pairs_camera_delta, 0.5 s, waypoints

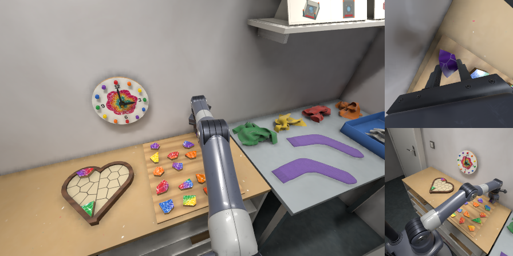R 45 27 1024, 6 68 73, 93 23 -30, 39. Base. Camera 710, 0 -78 -63

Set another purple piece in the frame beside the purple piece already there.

position x=+0 y=-10 z=-9 grip=-10 | base forward=+0 left=+0 turn_left=+0.0
